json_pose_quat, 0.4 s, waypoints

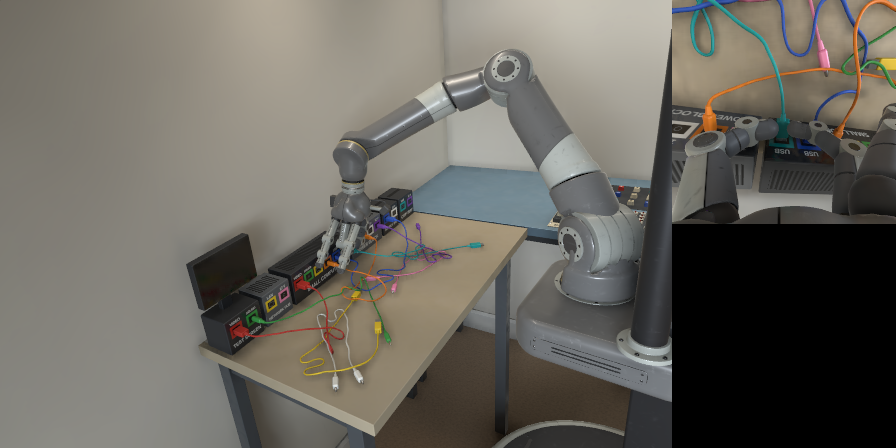R 649 48 51, 9 8 -99, -21 98 6, 10, tips 0 -19 157, 30 125 157, 0 14 160, -30 126 155. Base. Camera -143 940 653, 63 -67 -40, -76 -64 -13
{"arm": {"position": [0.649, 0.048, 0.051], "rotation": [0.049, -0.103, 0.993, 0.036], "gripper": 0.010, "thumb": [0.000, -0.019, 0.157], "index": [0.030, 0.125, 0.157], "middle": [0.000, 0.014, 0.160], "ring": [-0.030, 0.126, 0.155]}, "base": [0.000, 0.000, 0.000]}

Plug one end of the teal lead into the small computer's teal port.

{"arm": {"position": [0.651, 0.053, 0.050], "rotation": [0.046, -0.105, 0.993, 0.036], "gripper": 0.000, "thumb": [0.000, -0.012, 0.153], "index": [0.030, 0.126, 0.155], "middle": [0.000, 0.002, 0.154], "ring": [-0.030, 0.126, 0.156]}}
